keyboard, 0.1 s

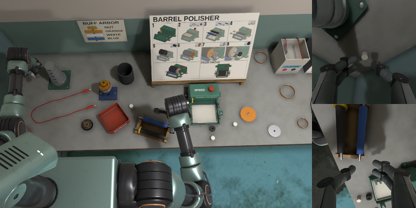R 67 1177 381, 2 100 7, 16 -7 98, 38, tips 0 -28 146, 12 28 147, -12 26 147. L -606 1203 643, -22 95 21, -69 0 -73, 31, tips 0 25 146, 12 -24 147, -12 -24 147. Base. Camera 1256, -1 93 37, 100 1 0

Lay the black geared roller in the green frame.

R> a21 f2 s8 k1 e2 x8 thumb 0 2 0 index 0 -1 0 middle 0 -1 0
